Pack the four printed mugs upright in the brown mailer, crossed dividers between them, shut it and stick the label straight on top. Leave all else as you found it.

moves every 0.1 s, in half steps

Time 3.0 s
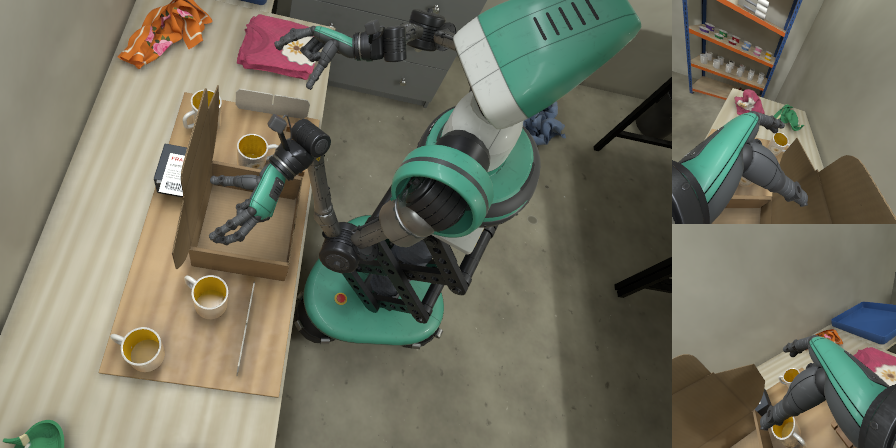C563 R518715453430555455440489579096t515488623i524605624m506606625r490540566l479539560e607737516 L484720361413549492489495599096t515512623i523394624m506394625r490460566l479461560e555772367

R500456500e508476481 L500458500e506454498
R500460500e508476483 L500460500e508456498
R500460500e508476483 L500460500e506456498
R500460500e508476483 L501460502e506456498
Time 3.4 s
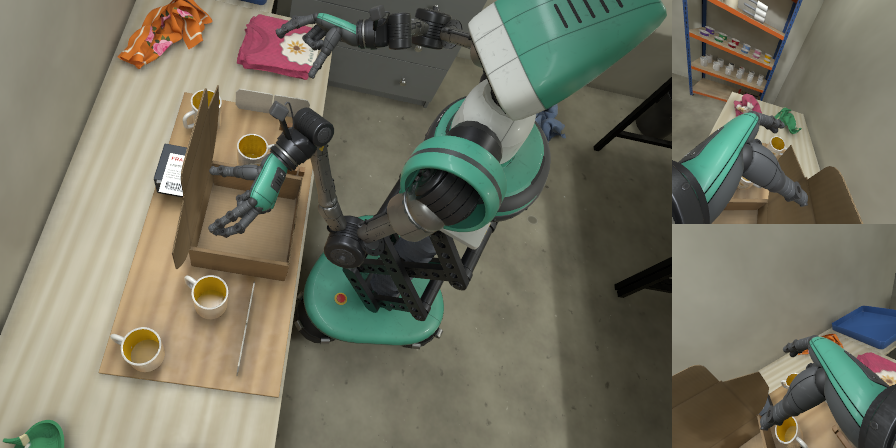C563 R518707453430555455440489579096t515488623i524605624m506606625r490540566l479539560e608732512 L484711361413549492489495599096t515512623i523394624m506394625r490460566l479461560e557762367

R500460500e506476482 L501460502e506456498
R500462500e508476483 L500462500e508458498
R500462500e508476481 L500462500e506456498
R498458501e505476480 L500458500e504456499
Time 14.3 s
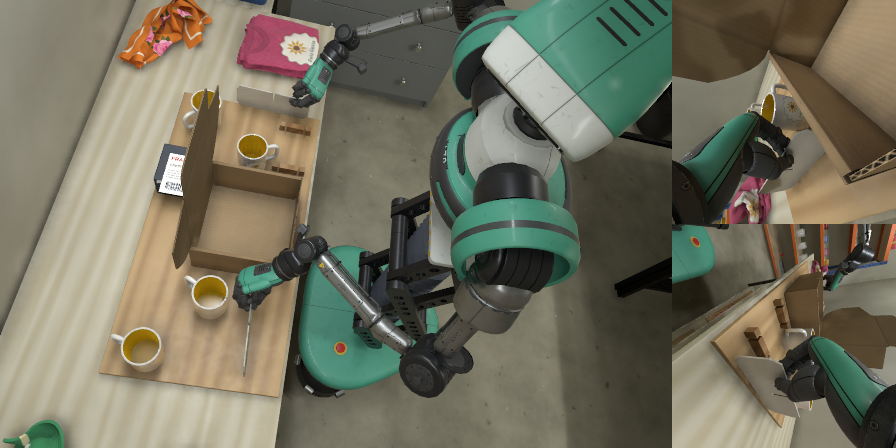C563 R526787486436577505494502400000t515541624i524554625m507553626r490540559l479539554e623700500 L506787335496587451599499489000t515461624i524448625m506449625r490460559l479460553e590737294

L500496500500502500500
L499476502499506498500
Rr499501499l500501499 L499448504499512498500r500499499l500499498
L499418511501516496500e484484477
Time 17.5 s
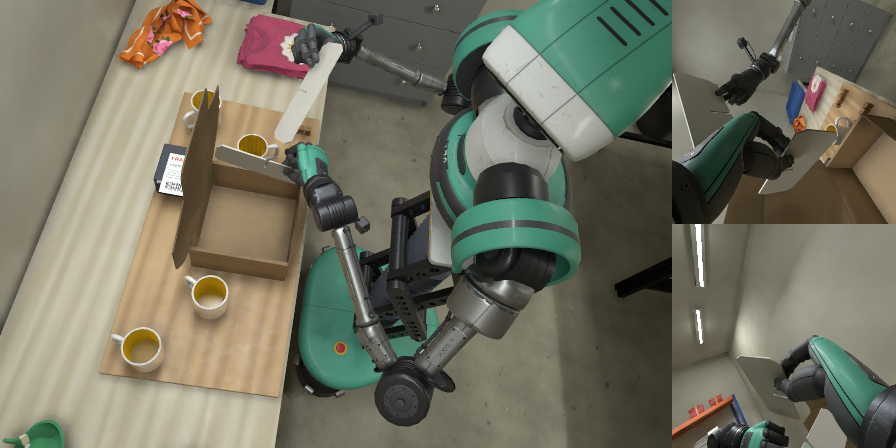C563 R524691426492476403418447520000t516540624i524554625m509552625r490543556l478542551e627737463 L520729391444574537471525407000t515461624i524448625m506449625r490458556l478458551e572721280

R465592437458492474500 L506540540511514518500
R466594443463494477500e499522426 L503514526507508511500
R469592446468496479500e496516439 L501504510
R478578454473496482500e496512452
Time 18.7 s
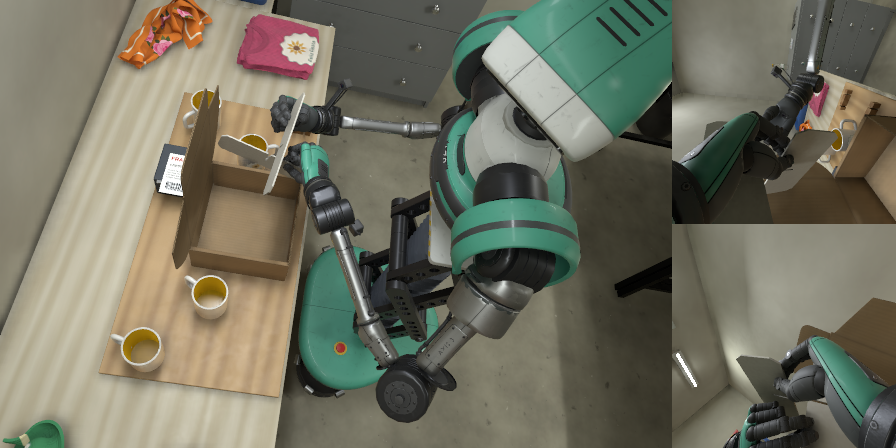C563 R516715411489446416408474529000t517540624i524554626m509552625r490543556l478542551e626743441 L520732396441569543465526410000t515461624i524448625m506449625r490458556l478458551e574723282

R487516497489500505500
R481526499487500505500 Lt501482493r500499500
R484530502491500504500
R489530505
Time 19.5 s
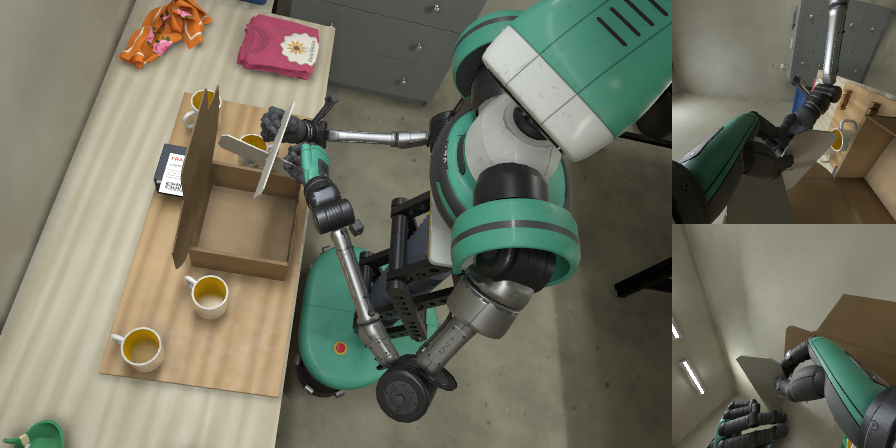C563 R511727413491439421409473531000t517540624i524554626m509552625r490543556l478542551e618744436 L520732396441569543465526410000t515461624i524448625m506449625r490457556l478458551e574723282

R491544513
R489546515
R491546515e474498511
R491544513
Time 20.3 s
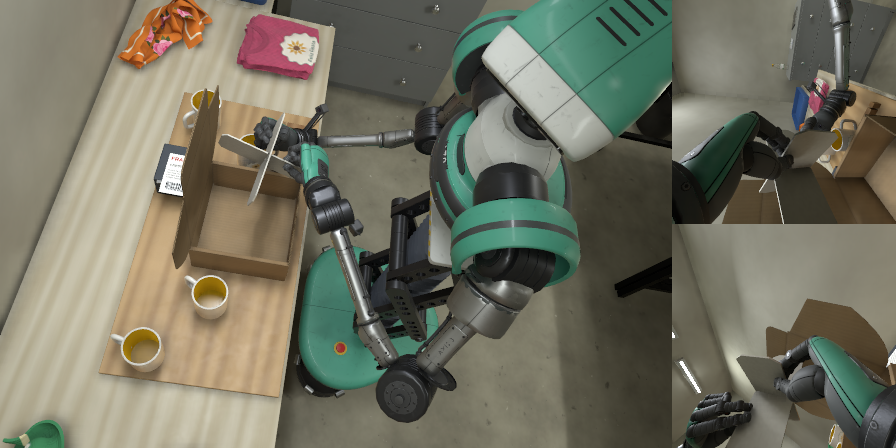C563 R508742418491439421409473531000t517540624i524554626m509552625r490543556l478542551e608744438 L520732396441569543465527410000t515461624i524448625m506449625r490457556l478458551e574723282

hold
Rt502516494i499494498m497490495
R500500500t501506498i499498499m498496498
Rt500499500i499500500m500501500
Rt500499500i500501500
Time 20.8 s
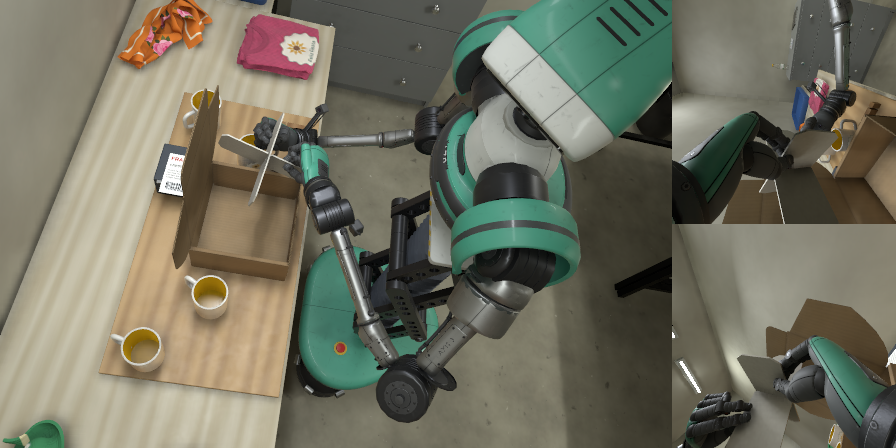C563 R508742418491439421409474531001t517538625i524555626m509553625r490543556l478542551e608744438 L520732396441569543465527410000t515461624i524448625m506449625r490457556l478458551e574723282

Rt500499500i500502500m501502500
Rt500498500i500502500m501502500
R500500500t500495500i500505500m500506500r500500501l500500501
Rt499490500i500509500m499511500r500500503l501498503
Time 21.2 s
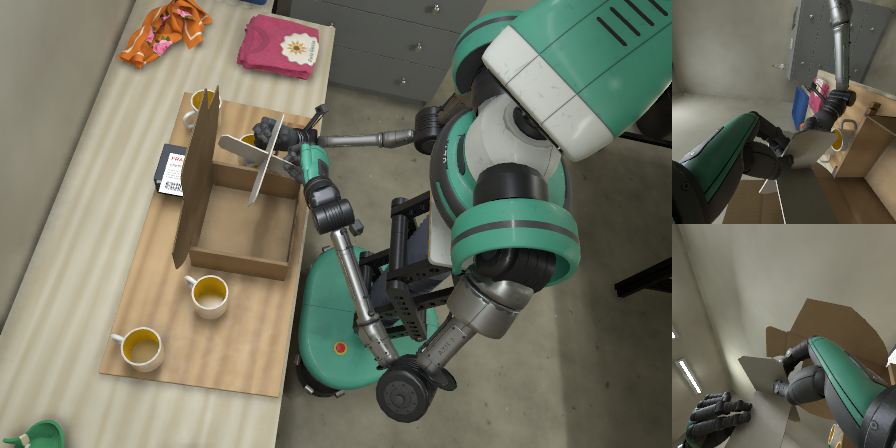C563 R508742418491439421409474531008t517535625i524559626m509558625r490543556l478541552e608744438 L520732396441569543465526410000t515461624i524448625m506449625r490457556l478458551e574723282

Rt499486500i501514500m498515500r500497505l501498505
Rt499483500i500516500m499517500r500498506l500499503
Rt499482500i499517500m498517500r500499503
Rt499482500i499517500m499517500r500500502l500500502
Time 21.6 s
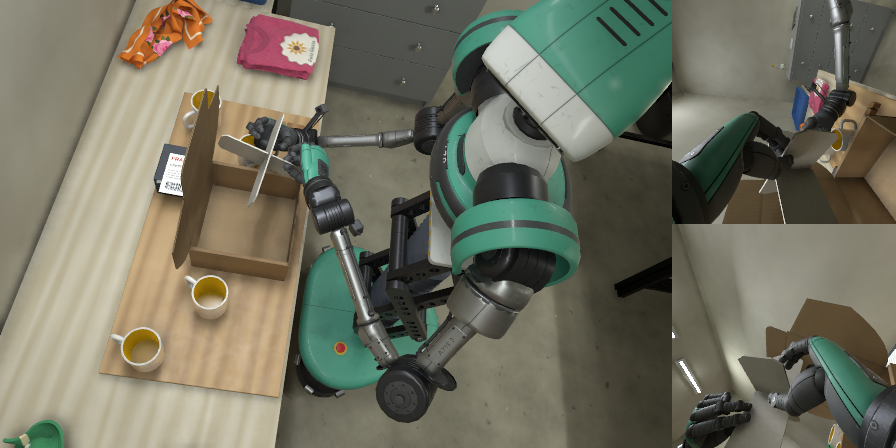C563 R508742418491439421409474531050t515514625i524579626m507579625r490540562l478540555e608744438 L520732396441569543465526410000t515461624i524448625m506449625r490457556l478458551e574723282

Rt500482500i500517500m499517500r500500502
Rt500482500i500517500m500517500
Rt500483499i500516499m500517500r500500502l501500502
Rt500489498i500512498m500513500r500500502
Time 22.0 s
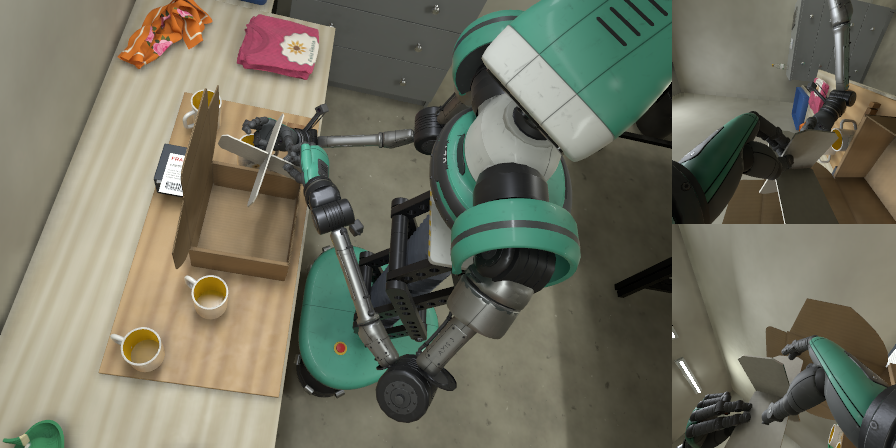C563 R508742418491439421409474531095t515491624i524602625m507602626r490540565l479540558e608744438 L520732396441569543465526410000t515461624i524448625m506449625r490457556l478458551e574723282

Rr500500502
Rl500500501
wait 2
R501500502
R502512516
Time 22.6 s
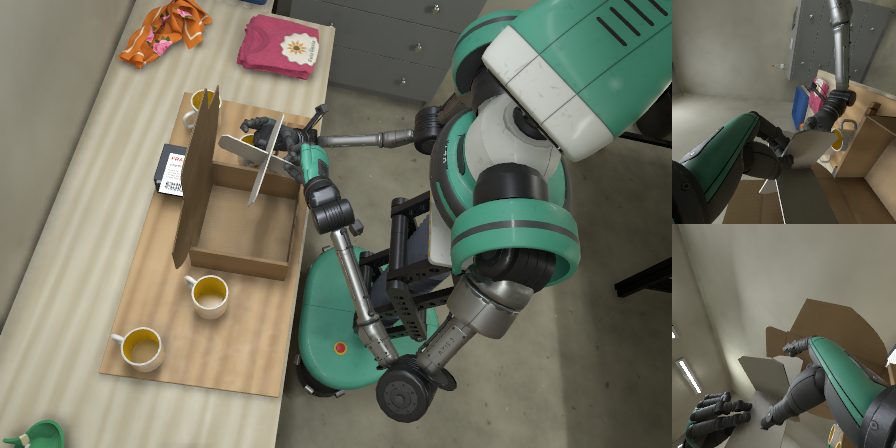C563 R508742418491439421409473531096t515488623i524606624m507606626r490540566l479540559e608744438 L520732396441569543465527410000t515461624i524448625m506449625r490457556l478458551e574723282

R504524532502500499500
R502528539513500501500
R501522535528500503500
R494516526551500505500 L497510497495500497500
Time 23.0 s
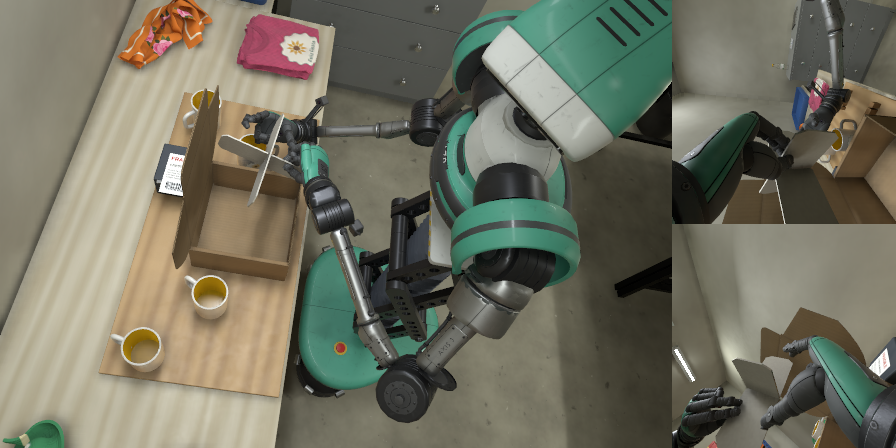C563 R509748425491451413409468527096t515488623i524606624m507606626r490540566l479540559e606743443 L520732396441569543465526410000t515461624i524448625m506449625r490457556l478458551e574723282

R490512519572498506500 L496524493492498494500
R488514516584498505500e509484568 L495534489489494490500
R488516516586498506500 L494540485487492489500
R488522516585498509500 L499542482485492489500
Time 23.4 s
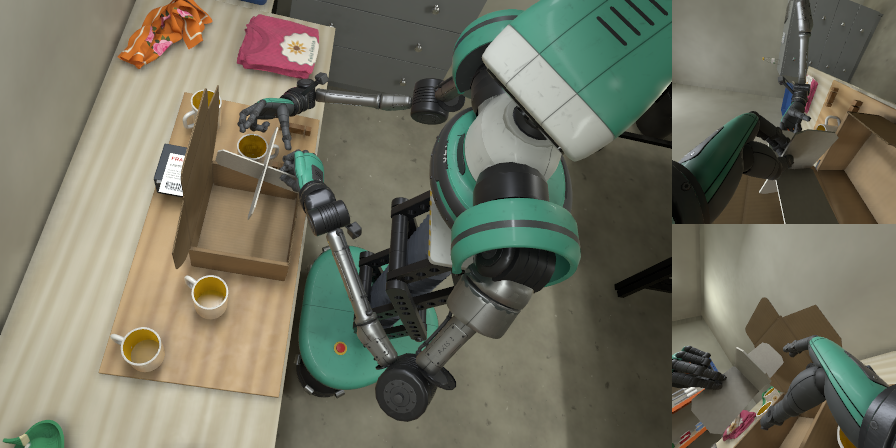C563 R506754428494508401411455501096t515488623i524606624m507606626r490540566l479540559e607740457 L519740393445576534471521407000t515461624i524448625m506449625r490457556l478458551e574724282

R489526513583496509500 L503542481485492491500
R489530513584496511500 L495542483485492489500
R489532515585494511500 L484540488485492489500
R489532513585494511500e500462564 L476540494485492489500
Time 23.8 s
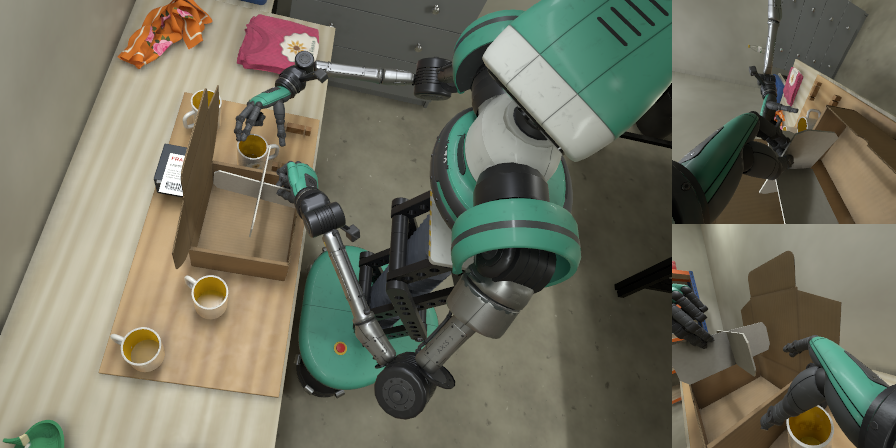C563 R504763432495564424415457469096t515488623i524606624m507606626r490540566l479540559e608734470 L517749389449583522477512403000t515461624i524448625m506449625r490457556l478458551e573724283

R488532511584494511500e497458561 L473538499485494491500
R490532511584494511500e493460553 L478532502488494493500
R490530509584496511500e486466541 L484524500492496494500
R491532506584496511500e481476523 L494516500
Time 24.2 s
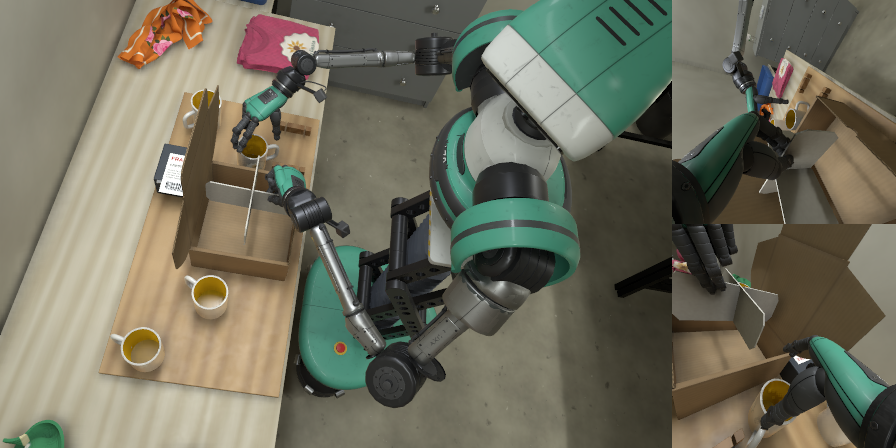C563 R501771436490596474420477445096t515488623i524606624m507606626r490540566l479540559e606726481 L513756389453587514481506402000t515461624i524448625m506449625r490457556l478458551e570726288

R491532506584496511500e476492502
R491532506571498510500
R493530504553500507500 L500500500
R496520501530500505500
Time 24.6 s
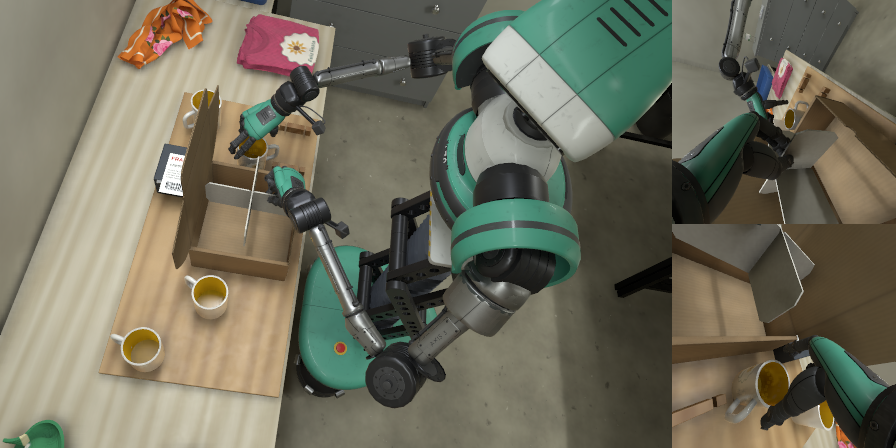C563 R499777439485597519421500438096t515488623i524606624m507606626r490540566l479540559e602726480 L513756389453587514481506402000t515461624i524448625m506449625r490457556l478458551e570726288

R498508501
hold
hold
L498516499
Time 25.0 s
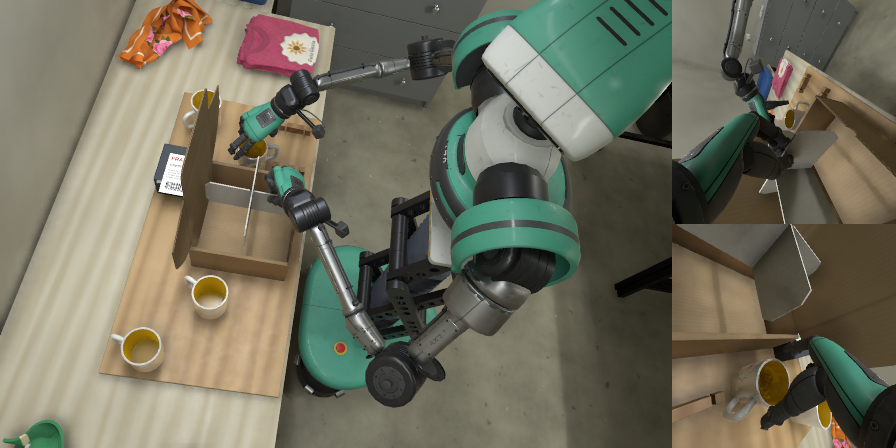C563 R499778439484597521421500438096t515488623i524606624m507606626r490540566l479540559e602726479 L513756389453587514481506402000t515461624i524448625m506449625r490457556l478458551e570726288

L496534499
R500500500502500499500 L496552499
L498562499502500501500
R500498500 L500568500
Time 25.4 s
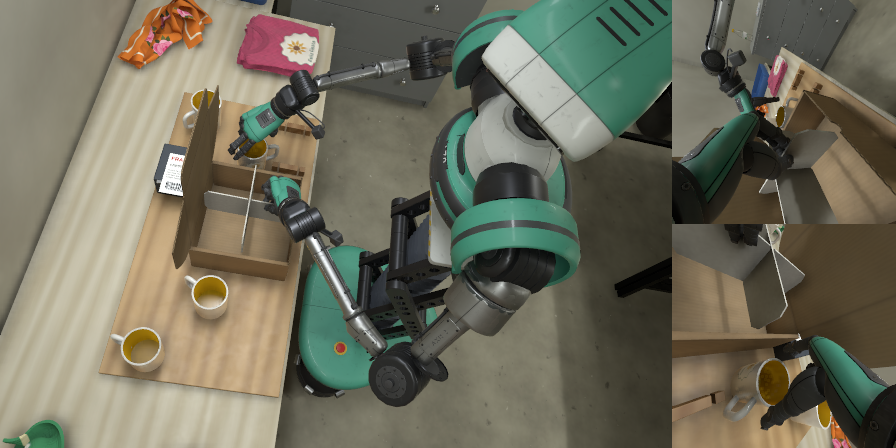C563 R499778439484596521421501438096t515488623i524606624m507606626r490540566l479540559e601726479 L512768389453587515481507402000t515461624i524448625m506449625r490457556l478458551e572727288

R500498500 L500568500
L500566500
L500566500
L499558498
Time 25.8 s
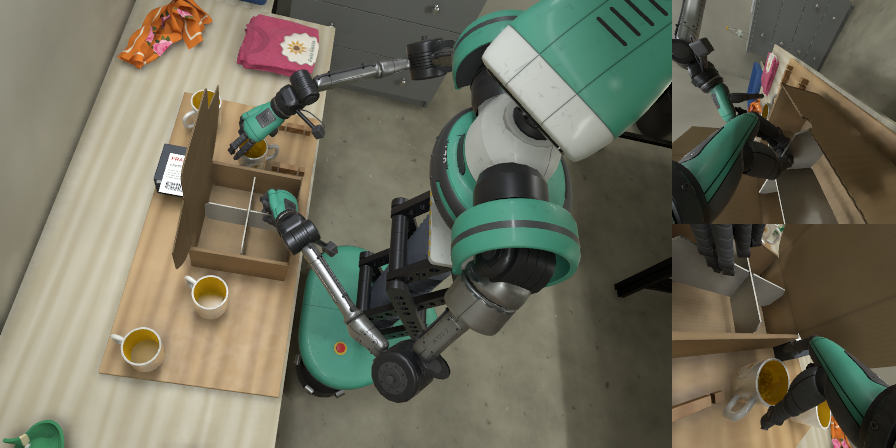C563 R499778439484596521421501438096t515488623i524606624m507606626r490540566l479540559e601726479 L512782389453587515481507402000t515461624i524448625m506449625r490457556l478458551e575730290

L501548498
L502526499
L500508500
L500500500
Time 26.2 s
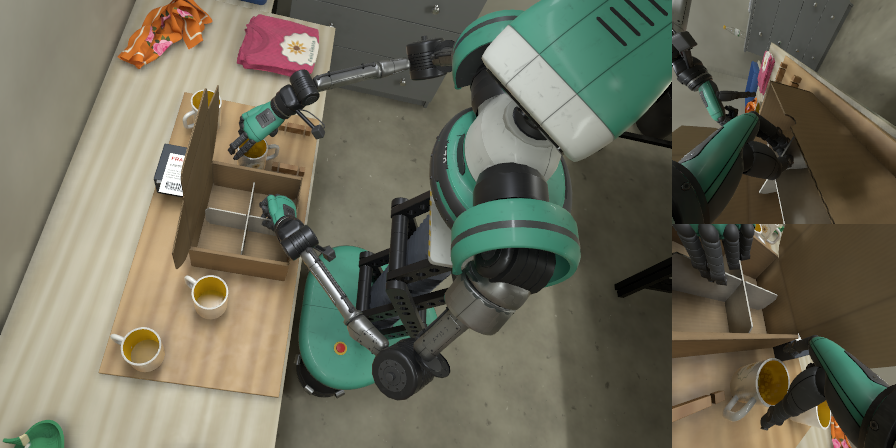C563 R499778439484596521421501438096t515488623i524606624m507606626r490540566l479540559e601726479 L512787389453587515481507402000t515461624i524448625m506449625r490457556l478458551e575731291

hold
R500502500500498500500t500502501i500497501m499497500 Lt501486495i498508497m499507497
R501516504498494501500t500504501i500495501m499495499 Lt500495499i499503499m500502499
R500528506498492501500t500505501m500496500 Lt500501500i500499500m500499500
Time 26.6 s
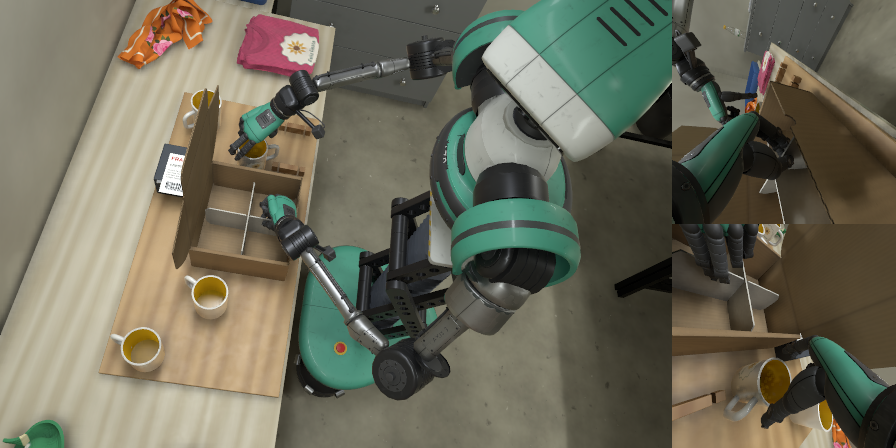C563 R499780440484597520423500436096t515491624i524601625m506602625r490540566l479540559e601726479 L513787389453587515481507402000t515462624i523448625m506448626r490457556l478458551e575731291

R500532506t500507501i500495500m500495500 Lt500501500
R501524502i500495500m500495500 L500496500t500501500i500498500m500498500
R502514499t500503500i500495500m500495500 L500476500t500502500i500498500m500498500
Ri500495500m500495500 L499454498500498500500t500505500i500493500m500493500r500501501l500501501e502498493
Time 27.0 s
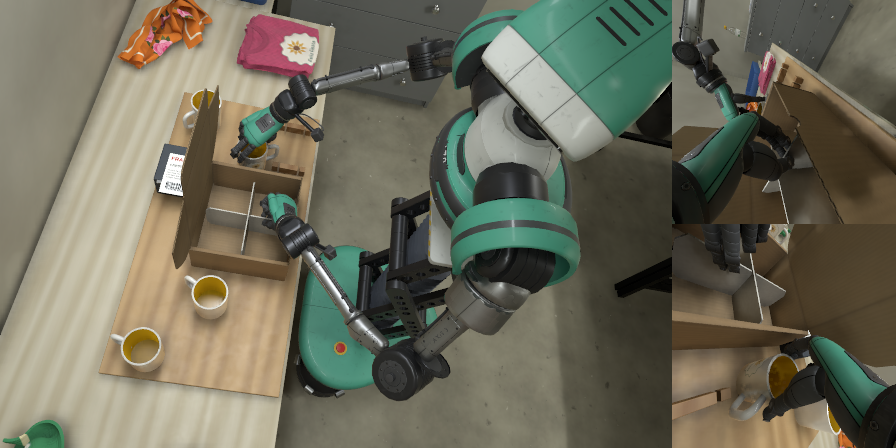C563 R499784440483597520424500435083t515497626i524595625m506596625r490540566l479540559e602727479 L512783389453587515481507402004t515464624i524445626m506445626r490457556l478458551e575730291

Ri500495500m500495500 L495438487507484496500t500511500i500488500m500488500r500500503
R500498500t500501499i500495500m500495500 L489430474516466490500t500515500i500484500m500484500r500500504l500501504
Rt500504500i500495500m500495500 L481416458521452486500t500517500i500483500m500483500r500501503l501501503
Rt500505500i500501500m500495500 L476406446523446486500t500518500i500483500m500483500r500503504l501501506
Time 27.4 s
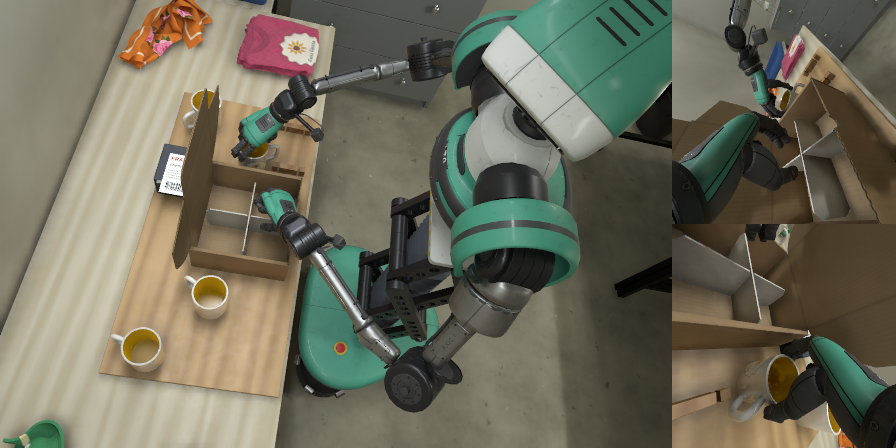C563 R499784440483597520424500435076t515499624i524590625m506591625r490540566l479540559e602727479 L509768382456589513508519402041t515482625i524426626m506426626r490458560l478460554e580730287

Rt500505500i500502500m500495500 L472404439525444485500t500518500i500483500m500483500r500502504
Rt500507501i500495500 L469408436525444485500t500518500i500483500m500483500r500502503l500501504e544508493
Rt501525500i499485500m500487499r500500498l500500498 L466410434525444485500t500518499i500483499m500482499r500500502l500500502e538512504
Rt502542495i498478499m500479496r500500497 L462412433525444485500t500516498i500483499m500483499r500500502
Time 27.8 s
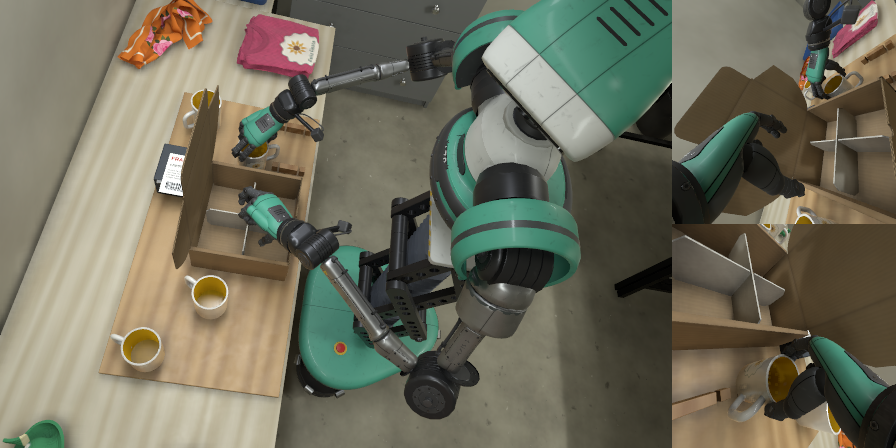C563 R499784440483597520424500435071t515502625i524589625m506589625r490540565l478540558e602727479 L503748369460591512548532419088t515505624i524403625m506403626r490460565l478461559e589731284

Rt503547492i498476498m500476495r500500497l501500497 L457414431523442486500m500488499
R500498500t503547491i498476498m500476495r500500497 L452420428523440486500i500495499
R500486500r500500497l501501498 L443428426521436486500
R499470498m500475495r500500497l500500498 L437438425521432486500
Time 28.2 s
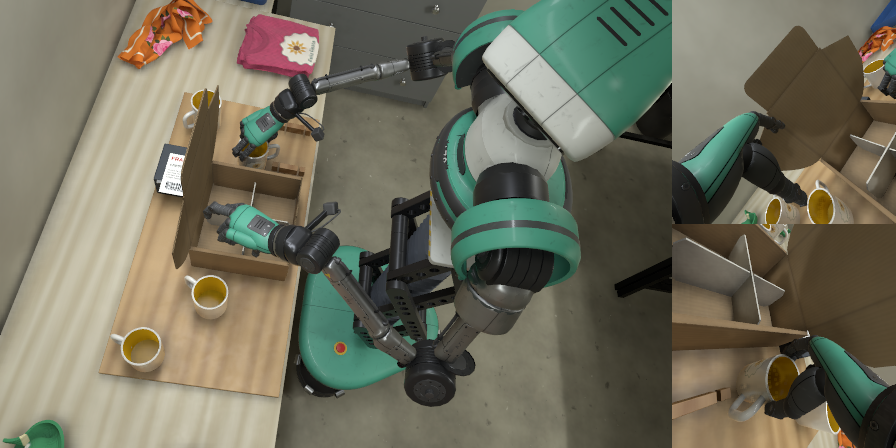C563 R499783440484597520424500435070t515503625i524588625m506589625r490540561l479540555e602726479 L492732353465593511581536454096t515512623i524396625m506394625r490460566l478461559e589735290

R497444495500498500500r500500497l500500498 L428458424521428486500
R497420490500496500500 L422480423519426487500
R499400482500494500500r500501497l500501498 L420510424517426487500
R499390473500494500500 L421534428518426489500
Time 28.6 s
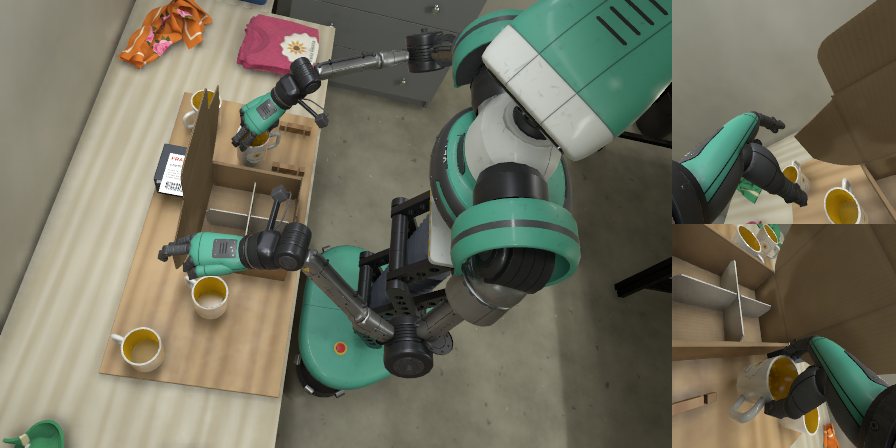C563 R499766437483597519426500433070t516504625i524588626m506589625r490541558l479540553e600723482 L476730337469595507595530508096t515512623i524396625m506394625r490460566l478461559e580737303

R500386469500494500500 L427556432518428491500
R502384467500494500500t502546491r499501499l500501498 L432570439516432492500e465496540
R505386464500494500500 L440580443516436492500e463490524
R510390458500492500500 L445588446516438492500e460484513
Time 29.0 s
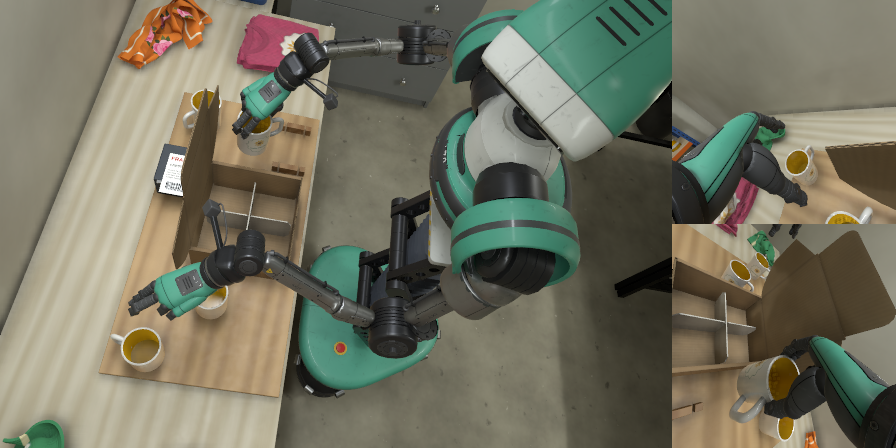C563 R499742430481596519429500430070t516504625i524588626m506589625r490542557l478542551e593720483 L463745323473596506581519556096t515512623i524396625m506394625r490460566l478461559e573737311

R521402447500490500500r500502499 L449592447516440492500e456480514
R533422436500490500500 L452594451517442494500e450474513
R545478426499488498500 L455598456517444494500e445468512
R547534426499488498500 L461598461517446494500e440460509
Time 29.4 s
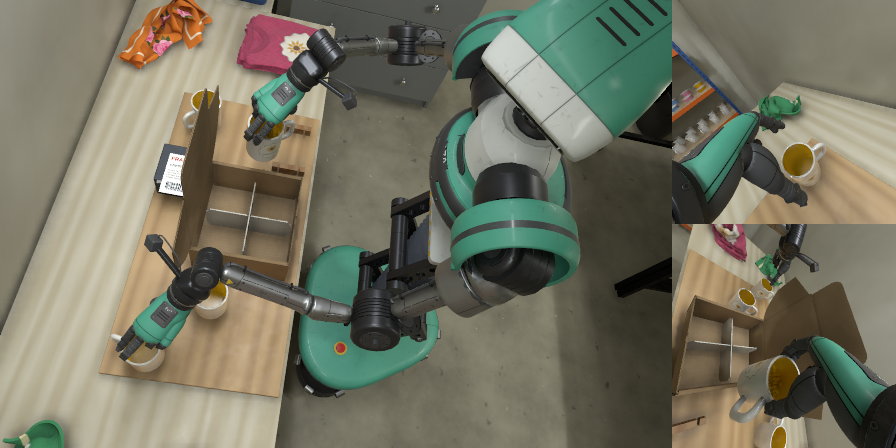C563 R507732416480597517435500424070t516504625i524588626m506589625r490543556l478542551e586719480 L453766312476597507551506586096t515512623i524396625m506394625r490460566l478461559e563731314

R542574431499490498500 L473584470513456495500e448462514
R532586442500490500500 L485564483509468496500e462470512
R524578457500492500500 L495534495506484498500e479482506
R515558471500494500500 L499510498502494499500e492494500
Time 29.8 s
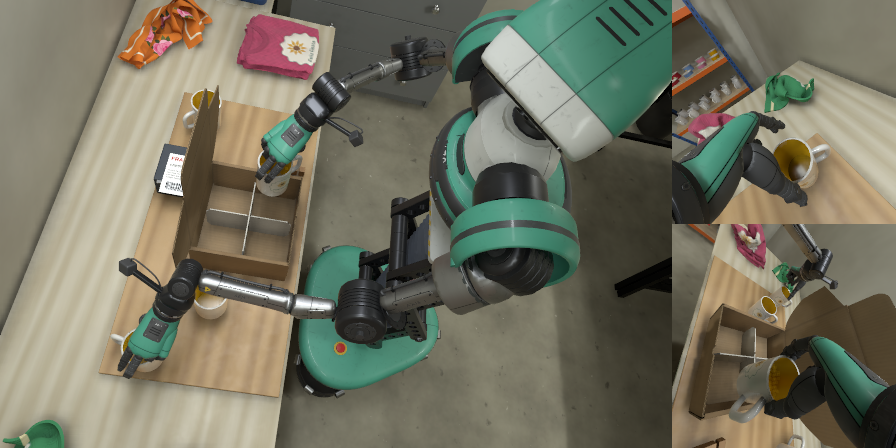C563 R513749405480597516440501420070t516504625i524588626m506589625r490543556l478542551e591725476 L450777309477597508533500595096t515512623i524396625m506394625r490460566l478461559e555725316

R507528486
R503510495
R500498500 L500500500
hold
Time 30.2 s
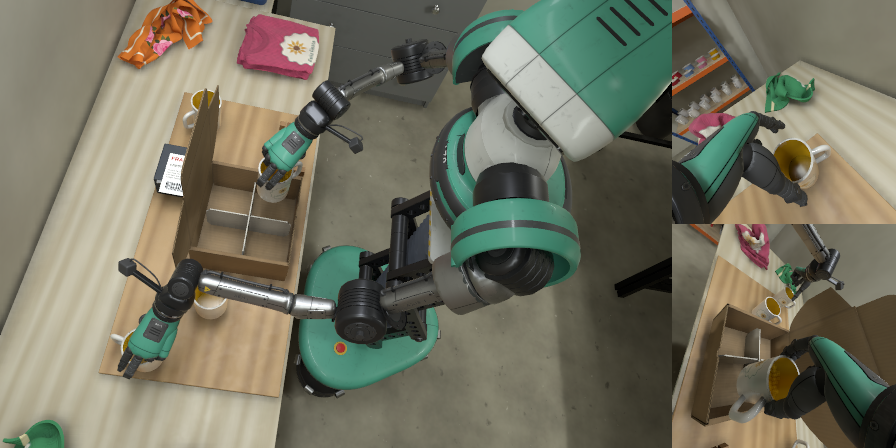C563 R513752404480597516440501420070t516504625i524588626m506589625r490543556l478542551e592726475 L450777309477597508532500595096t515512623i524396625m506394625r490460566l478461559e554725315

hold
Rt501546491
hold
R502496499
hold
R500496500
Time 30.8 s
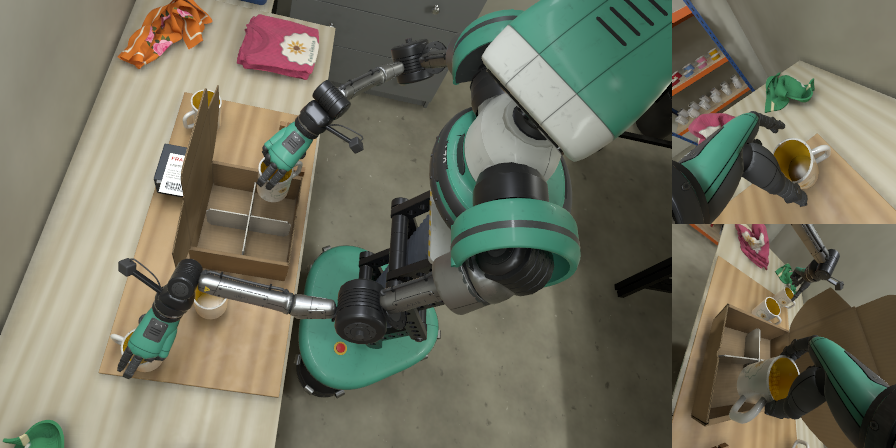C563 R513751404480597516440500420070t515504625i524588626m506589625r490543556l478542551e592726475 L450777309477597508532500595096t515512623i524396625m506394625r490460566l478461559e554725315

hold
hold
hold
hold
hold
hold
hold
hold
hold
hold
hold
hold
hold
hold
hold
hold
hold
hold
hold
hold
hold
hold
hold
hold
hold
hold
hold
hold
hold
hold
hold
hold
hold
hold
hold
hold
hold
hold
hold
hold
hold
hold
hold
hold
hold
hold
hold
hold
hold
hold
hold
hold
hold
hold
hold
hold
hold
hold
hold
hold
hold
hold
hold
hold
hold
hold
hold
hold
hold
hold
hold
hold
hold
hold
hold
hold
hold
hold
hold
hold
Ri497476497
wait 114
Rt502545491i496476497m501475495
hold
hold
hold
hold
hold
hold
hold
hold
hold
hold
hold
hold
hold
hold
hold
hold
hold
hold
hold
hold
hold
hold
hold
hold
hold
hold
hold
hold
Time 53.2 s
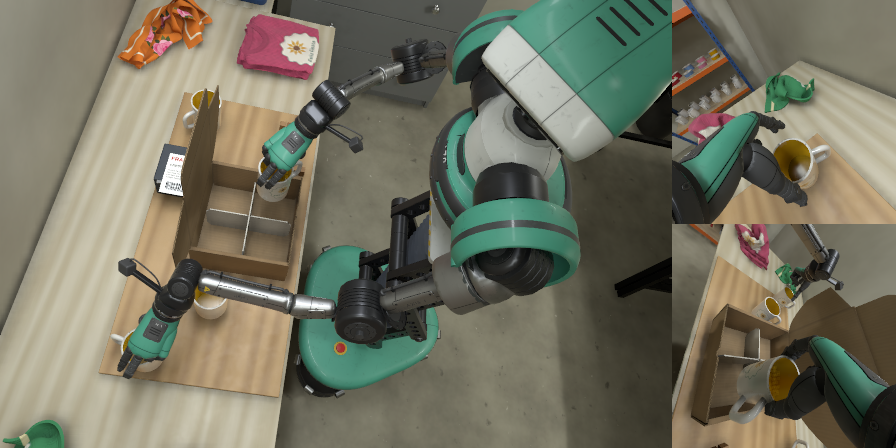C563 R513751404480597516440500420070t515503625i523587625m507589625r490543556l478542551e592726475 L450777309477597508533500595096t515512623i524396625m506394625r490460566l478461559e554725315

R499518498500506500500
R497540497499514498500
R499562496
R499574498502504499500
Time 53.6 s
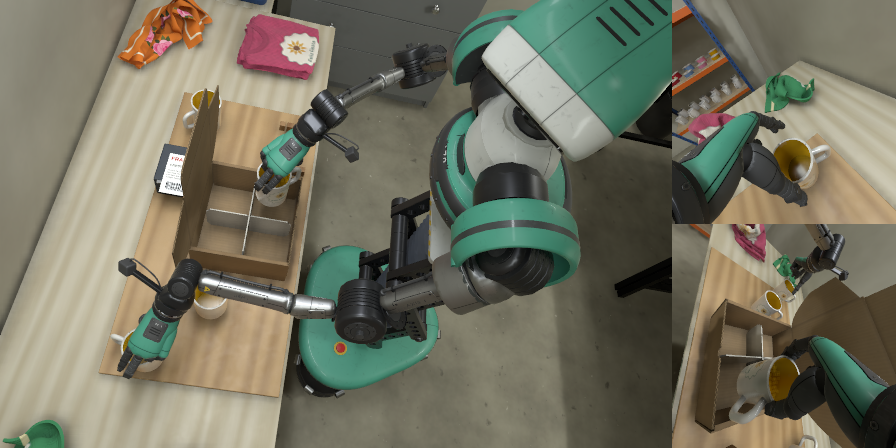C563 R513759403482597517435501424070t515503625i523587625m507589625r490543556l478542551e594728473 L450777309477597508532500595096t515512623i524396625m506394625r490460566l478461559e554725315

R500578500
R500576500500500500500
R502572499
R502566499t501545492i498477498m500476496
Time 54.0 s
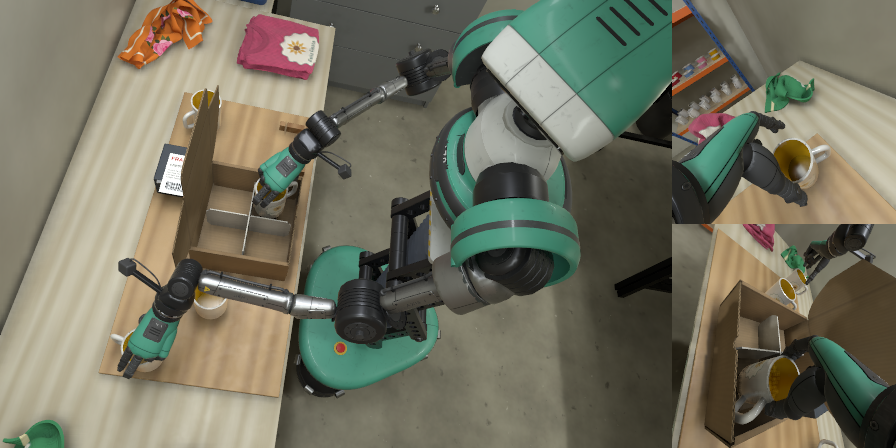C563 R513776403482597517435502424070t515503625i523587625m507589625r490543556l478542551e598731471 L450777309477597508533500595096t515512623i524396625m506394625r490460566l478461559e554725315

R502548499
R500528500
R500510500
hold
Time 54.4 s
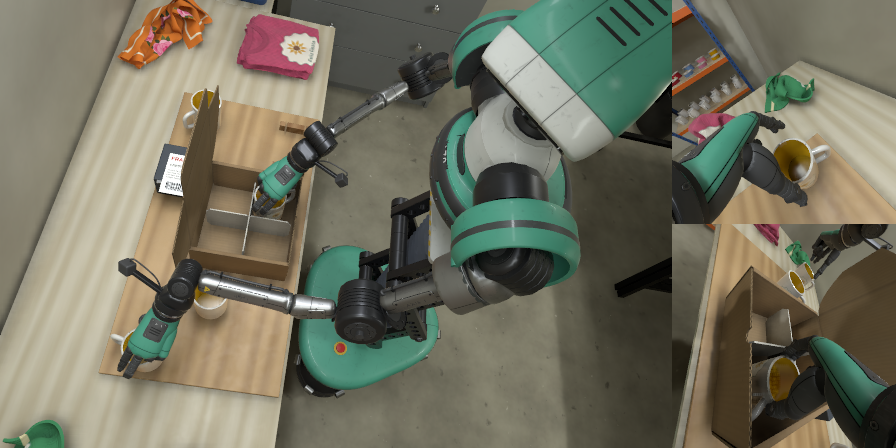C563 R513784403482597517435501424070t514503625i524587626m507589626r490543556l478542551e599732470 L450777309477597508533500595096t515512623i524396625m506394625r490460566l478461559e554725315

hold
R500498500
hold
hold
hold
hold
hold
hold
Rt503545491
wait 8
Rt504545491m500475495
hold
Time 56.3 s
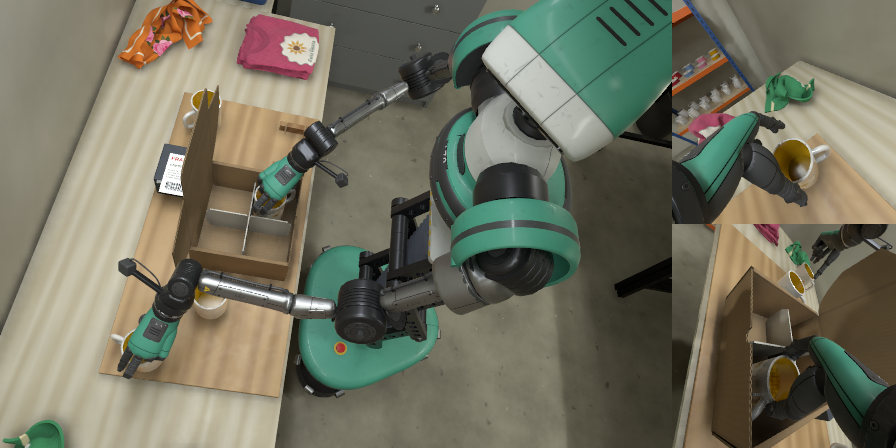C563 R513784403482597517435501424070t515503625i524587626m507589626r490543556l478542551e599732470 L450777309477597508533500595096t515512623i524396625m506394625r490460566l478461559e554725315

hold
hold
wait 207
Rm499475494
hold
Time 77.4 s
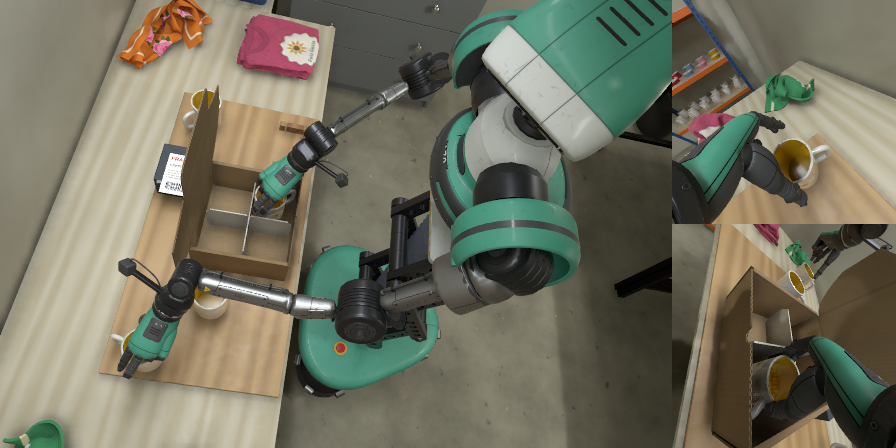C563 R513784403482597517435501424070t516503625i524587626m506589626r490543556l478542551e599732470 L450777309477597508533500595096t515512623i524396625m506394625r490460566l478461559e554725315

hold
hold
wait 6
Rt501546492i499477498
hold
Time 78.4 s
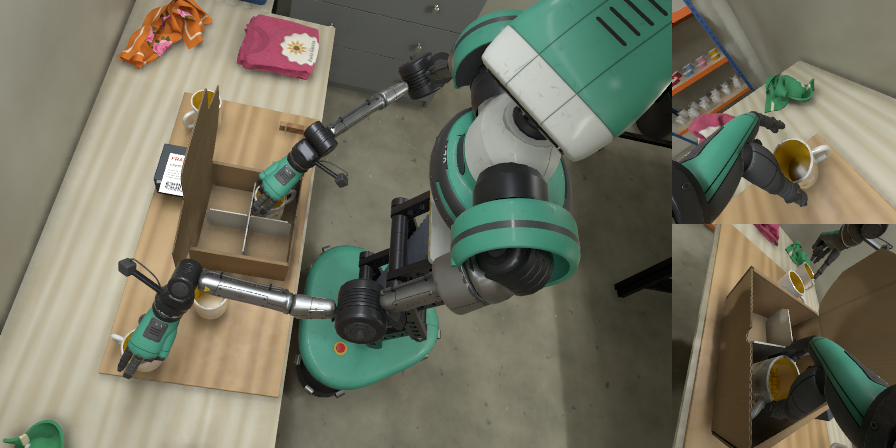C563 R513784403482597517435501424069t516503625i524587626m505589625r490543556l478542551e599732470 L450777309477597508533500595096t515512623i524396625m506394625r490460566l478461559e554725315

hold
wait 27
Rt503546491i497478497m501476495
hold
hold
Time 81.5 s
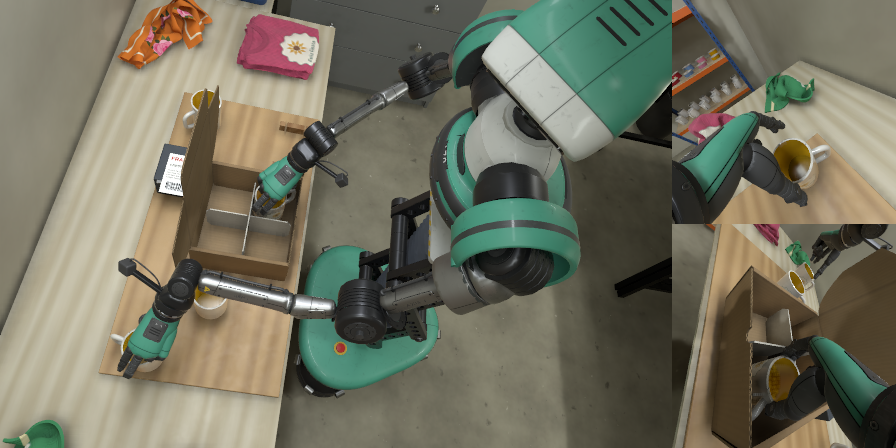C563 R513784403482597517435501424070t515503625i525586626m507588625r490543556l478542551e599732470 L450777309477597508533500595096t515512623i524396625m506394625r490460566l478461559e554725315

hold
hold
hold
hold
hold
hold
hold
hold
hold
hold
hold
Rt504547491i497478498
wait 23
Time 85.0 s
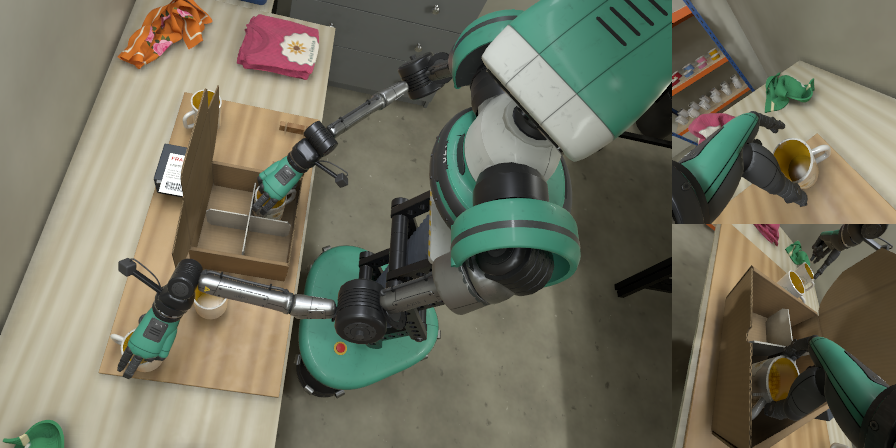C563 R513784403482597517435501424070t516503625i524587626m507588625r490543556l478542551e599732470 L450777309477597508533500595096t515512623i524396625m506394625r490460566l478461559e554725315

Rt502531497i498485499m500484497 L498520501t500491501i500504500m500505500
Rt500507500i499496500m500496500 L496538501500502500500t500490501i500505500m500506500
Rt500499500i500501500m500501500 L497540503t500492501i500503500m500506500
Rt500499500i500502500m500502500 L498528501t500493500m500506500
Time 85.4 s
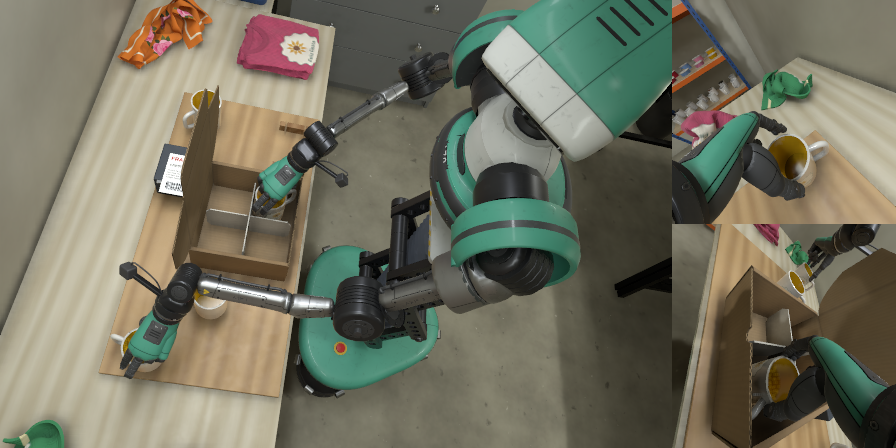C563 R513784403482597517435501424073t516500624i524587626m506589626r490543556l478542551e599732470 L450783309477597508533500594086t515503624i523404627m506400625r490460566l478461559e553724317

Rt500499500i500502500m500502500 L500514500t500493500i500496498m500506500
R500496500t500499500i500503500m500503500 Lt500494500i500492497m500506500
R500484500t499495500i500507500m500506500r500499502l500499501 Lt500499500m500506500
R500472500t499491500i499509501m500511500r500500504l501498505 Lm500505500
